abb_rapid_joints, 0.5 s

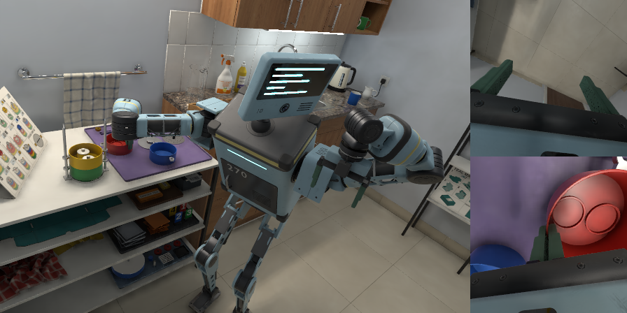R joints 120 26 101 116 -86 -79 33, 136 -632 48, 0 0 -100, 9 -100 0, 3. L joints 30 123 41 112 -41 109 -137, 305 341 425, 0 0 -100, 0 100 0, 110. Torso joints 385. Base. Camera 1134 427 921, -78 -38 -50, -53 82 20
T_ROB_R: MoveAbsJ [120.2,25.8,101.1,116.1,-86.0,-78.7,32.6], vmax, fine, tool0;
T_ROB_R: g_MoveTo 2.9;
T_ROB_L: MoveAbsJ [30.4,122.8,40.6,112.4,-40.5,108.8,-136.9], vmax, fine, tool0;
T_ROB_L: g_MoveTo 110.0;
Set_torso [384.8];
Set_base [0.0,0.0,0.0];

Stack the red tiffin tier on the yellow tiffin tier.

T_ROB_R: MoveAbsJ [123.2,23.9,94.0,117.3,-90.9,-82.8,33.7], vmax, fine, tool0;
T_ROB_R: g_MoveTo 0.4;
T_ROB_L: MoveAbsJ [30.4,122.8,40.6,112.4,-40.6,108.8,-137.0], vmax, fine, tool0;
Set_base [-0.1,0.1,0.0];
